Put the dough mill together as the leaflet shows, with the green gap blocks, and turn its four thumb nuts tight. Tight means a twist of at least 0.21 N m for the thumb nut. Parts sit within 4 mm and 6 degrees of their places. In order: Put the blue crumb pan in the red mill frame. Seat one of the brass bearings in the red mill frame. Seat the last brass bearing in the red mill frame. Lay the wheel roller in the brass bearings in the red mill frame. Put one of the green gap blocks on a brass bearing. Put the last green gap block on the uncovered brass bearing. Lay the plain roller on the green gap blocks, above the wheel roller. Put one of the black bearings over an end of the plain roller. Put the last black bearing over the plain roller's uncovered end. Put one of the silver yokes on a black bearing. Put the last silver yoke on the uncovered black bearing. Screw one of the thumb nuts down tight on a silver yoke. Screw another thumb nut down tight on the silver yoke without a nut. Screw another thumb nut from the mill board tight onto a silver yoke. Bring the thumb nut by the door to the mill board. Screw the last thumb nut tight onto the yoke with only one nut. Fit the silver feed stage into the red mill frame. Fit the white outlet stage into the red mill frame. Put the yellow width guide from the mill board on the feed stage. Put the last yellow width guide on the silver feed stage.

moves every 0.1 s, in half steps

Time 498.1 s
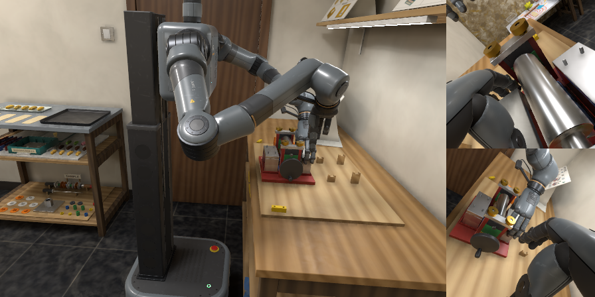C521 R573574462500600500531500595096t517487622i529604624m506608625r487540569e491555410 L581610520499600500507500600096t517518619i529391621m506393624r482393621e544534618

R498502500t500503501i500498501m500497500r500500498 Lt498495501i500505502m500505501r500505501
R493512496500498500500t500508502i499492501m500491500 Lt499498501i500501501m500502501r500502501
R485526493500496500500t500511501i499489500m500488500r500500499 L500498500t500501500i500499500m500499500r500499500
R474548486500494500500t500510501i499489500m500488500 L500496500t500501499i500499499m500499499r500499499
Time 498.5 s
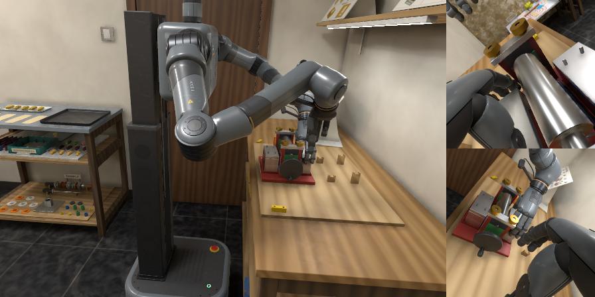C521 R572577461500600500530500596087t517494624i528596625m506599625r487540567e489556410 L581610520499600500507500600096t517519619i530389621m506392625r482391621e543534618

R465568480500492500500t500512500i499491499m500488500 Lt500501499i500499499m500498498r500498499
R456584475500488500500t500512500i499489500m500488500 L504494499t500502498i500498498m500498498r500498498
R451594471500486498500t500511500i499489500m500488500 L513492499t500504498i500497498m500497498r500497498
R449598471500486500500t500511500i499488500m500488500 L521492498t500502499m500494497r499494496
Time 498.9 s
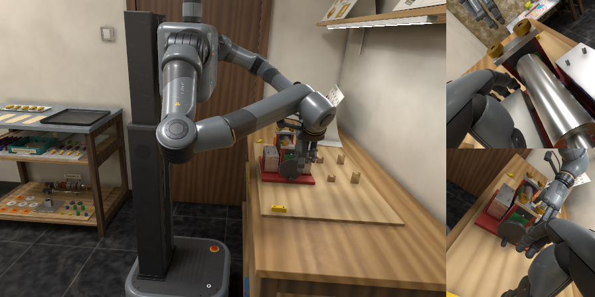C521 R563594456500600501522499598059t517508624i527583625m506584625r487540567e477558411 L583609520499600500507500600096t517522617i530387619m506389622r482389619e544534618

R448598473498488500500t500511500i499489500m500488500 L527488499t499500500
R454588474498488500500t500510500i500495500m500495500 L518476500t500499500r500497498
R458576477500490500500t500502500i500497500m500495500 L506460499
R469556483500492500500t500503500i500499500 L500440502
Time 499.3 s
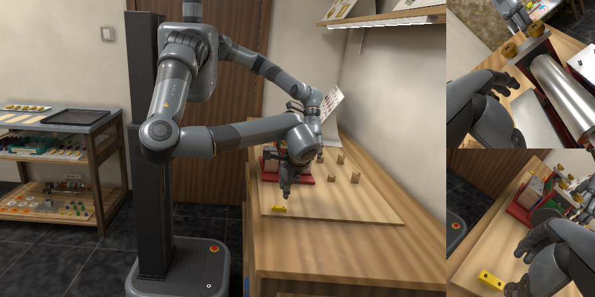C521 R553613450500600501513499599038t517519624i526573625m506574625r487540567e467559412 L586604520499600500507500600096t517521617i530386618m506384620r481384616e545532617

R479538492t500500499i500498500m500499500 L498426510500498500500
R491518496498498500500t500506499i500496499m500498499r500500499 L495426532500496500500
Rt500501500i500499500m500499500r500501500 L492438560500492500500e468454555
Rt500505500i500498500m500497500r500500499 L487452589500488500500e449450569
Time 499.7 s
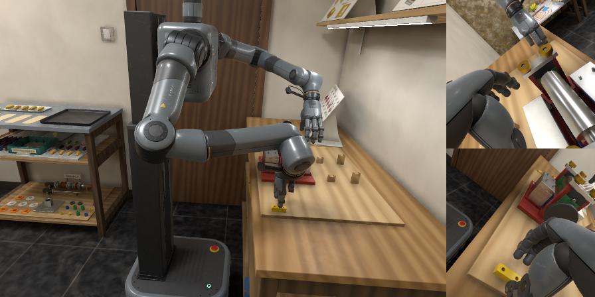C521 R550618449500600500511500599033t517522623i526570624m506572624r487540566e465559413 L586589526500600501503499600096t517521617i530386618m506384620r481385616e542523625

Rt500500501i500502500m500500501r500500501 L487464610500486500500e431448576
Rm500501500 L485472620500486500500
L485472621500486500500
Rt500499500 L485472621500486502500
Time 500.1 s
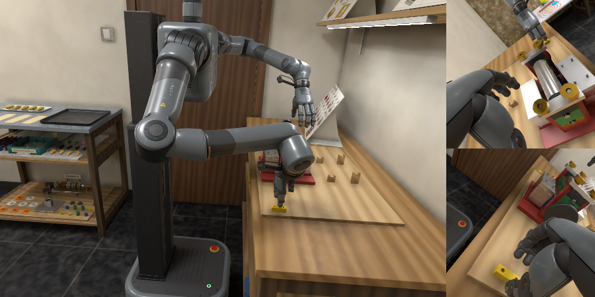C521 R550618449500600500511500599033t517522624i526572624m506572625r487540567e465559413 L583582551500600500493500600096t517521617i530386618m506384620r481385616e525512640

L486470618500484500500
L487472610500486500500
L489476600502488500500
L494482576502490500500
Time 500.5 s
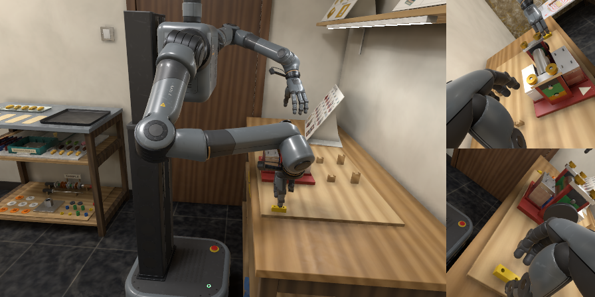C521 R550618449500600500511500599034t517522624i526572624m506572624r487540567e465559413 L580576575501600500482501598096t517521617i530386618m506384620r481385616e508499647

L496488548
L497496522500498502500
hold
L502500502
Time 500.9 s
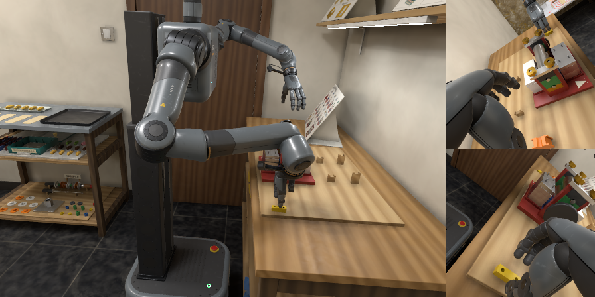C521 R550618449500600500511500599034t517521624i526572624m506572624r487540567e465559413 L579575581500600499480501598096t517521617i530386618m506384620r481385616e504496647

hold
R500502500t500504499i500498500m500497500 L500500500
R500512500500498500500t500506500i500496500m500495500
R500522500500496500500
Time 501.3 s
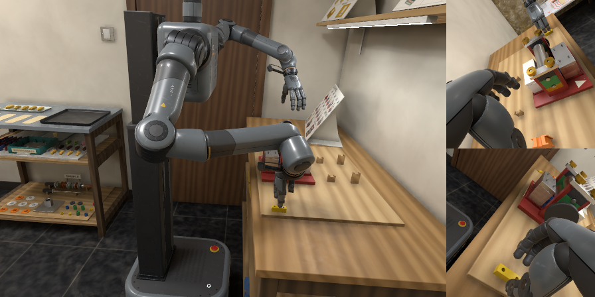C521 R550619449500600500510500599029t517524623i526570624m506570624r487540567e465559413 L579575581500600500480500598096t517521617i530386618m506384620r481385616e504496647

R500528500t500504500i500496500m500495500
R500528500t500504500i500496500m500495500
R500520500t500504500i500496500m500495500
R500514500t500504500i500496500m500495500
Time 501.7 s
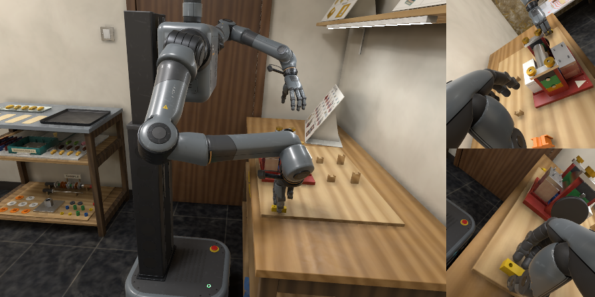C521 R550624449500600500509500600019t517530624i525565624m506563625r487540567e466561414 L580575581500600500480500598096t517521617i530386618m506384620r481385616e504496647

Rt500504500i500496500m500495500
Rt500505500i500496500m500495500
Rt500505500i500496500m500495500
Rt500499500i500496500m500500499
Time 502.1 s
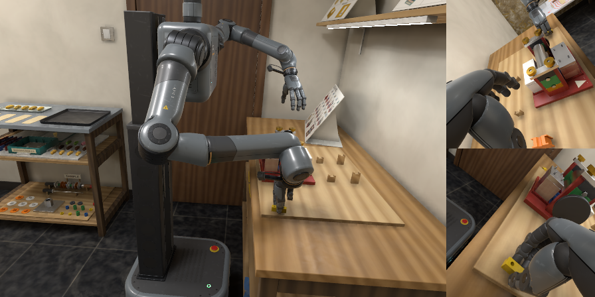C521 R550625449500600500509500600011t517533624i525562625m506559625r487540567e466561414 L579575581500600500480500598096t517521617i530386618m506384620r481385616e504496647

Rt500505499i500499500m500498499r500500499
Rt501511497i500497499m500495498r500500497
Rt501517494i500496498m500493497
Ri500494498m500493497r500500497
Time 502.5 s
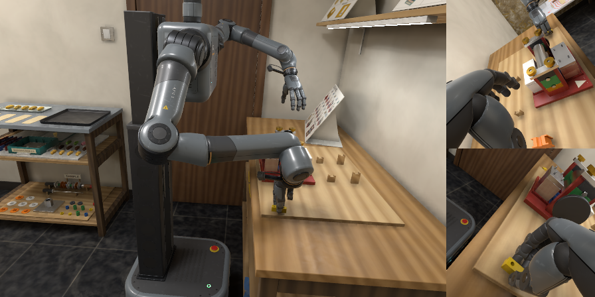C521 R550625449500600500509500600010t517534624i525561625m506559625r487540565e466561414 L579575581500600500480500598096t517521617i530386618m506384620r481385616e504496647

R500496500t501515495i499492498m500491497r500500497
R500488500r500500497
R500476500m500491496r500500497e498500500
R500464500r500500497
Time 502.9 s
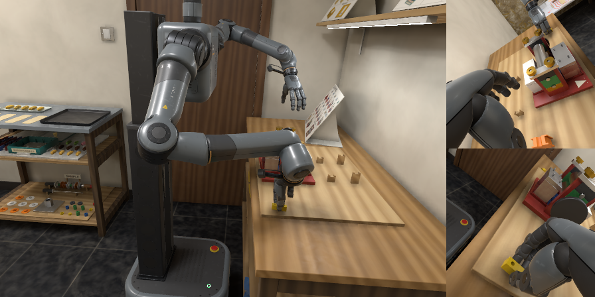C521 R550622449500600500509500600009t517534624i525561625m506559625r487540561e466561414 L580575581500600500480500598096t517521617i530386618m506384620r481385616e504496647

R499442506
R500420518r500501497
R501410543502498500500
R503414566
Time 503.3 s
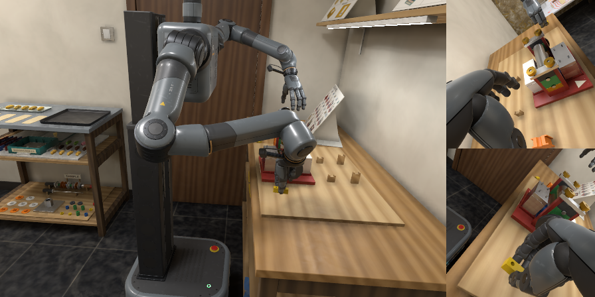C521 R550607453501600500509500600009t517534624i525560625m506558625r487541558e466558412 L579575581500600500480500598096t517521617i530386618m506384620r481385616e504496647

R502426586500498502500t502515495r500501499
R504436599
R505440603
R503440603502498500500
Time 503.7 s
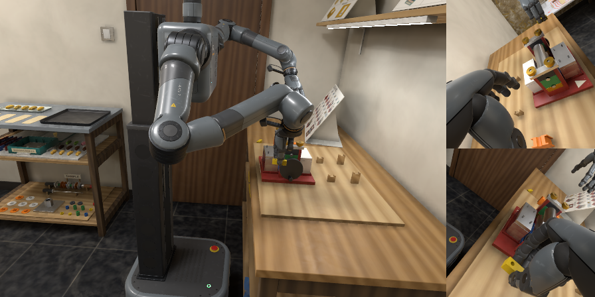C521 R551592473500600499508501600009t517534624i525561625m506558625r487542557e475559412 L579575581500600500480500598096t517521617i530386618m506384620r481385616e504496647

R503440601e569520523
R503442601e576522528
R503442603502498500500e585516532
R503446601e588512539
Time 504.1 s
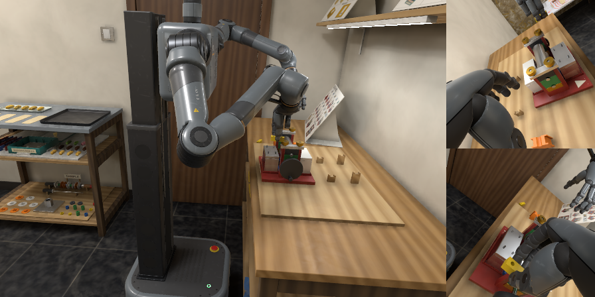C521 R552580495499600500507500600009t517534624i525561625m506558625r487542557e492563417 L579575581500600500480500598096t517521617i530386618m506384620r481385616e504496647

R503466593500498498500e575510542
R502494580500498498500
R502534558
R502568537
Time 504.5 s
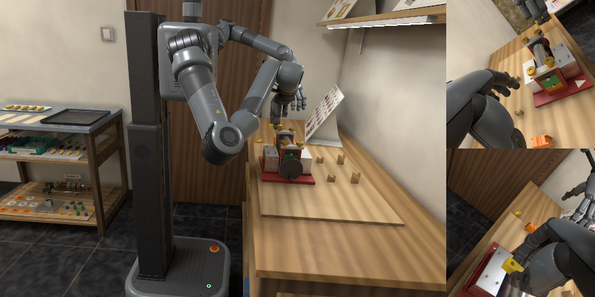C521 R553578512500600499505501600009t517534624i525561625m506558625r487542557e504565425 L580575581500600500480500598096t517521617i530386618m506384620r481385616e504496647

R501588516
R499590504
R498574498
R500548498
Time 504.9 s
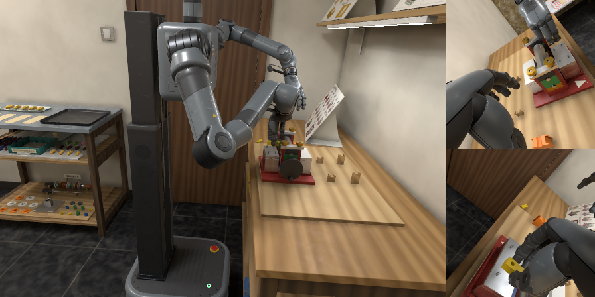C521 R553596515500600500505500600009t517534624i525561625m506558625r487542557e498568426 L579575581500600500480500598096t517521617i530386618m506384620r481385616e504496647

R500524498
hold
hold
hold
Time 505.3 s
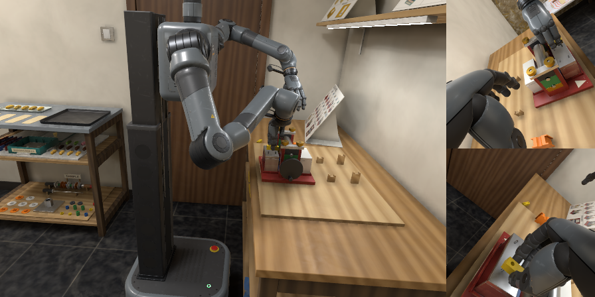C521 R553599515500600500505500600009t517534624i525561625m506558625r487542557e497569426 L580575581500600500480500598096t517521617i530386618m506384620r481385616e504496647

R500500500502494500500
R500500500504486501500
R500500500504484501500
R500502502504484501500
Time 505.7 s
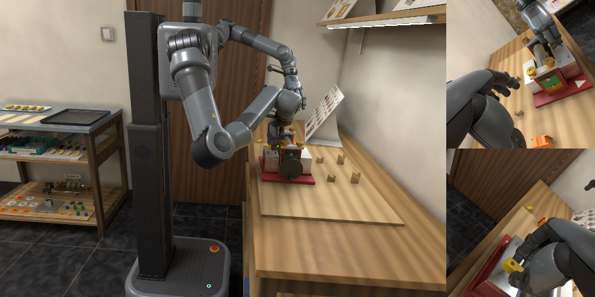C521 R553599515500600502498498600009t517534624i525561625m506558625r487542557e498568426 L580575581500600500480500598096t517521617i530386618m506384620r481385616e504496647

R500506502
R500508500
R498510500
R498512500
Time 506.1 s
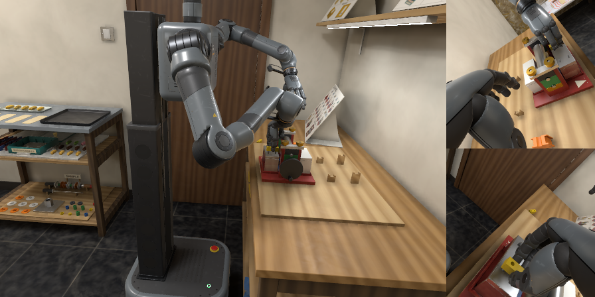C521 R553600515499600503494497600009t517534624i525561625m506558625r487542557e499568426 L579575581500600500480500598096t517521617i530386618m506384620r481385616e504496647

R500514500
R500516500
R500510500500498500500
hold
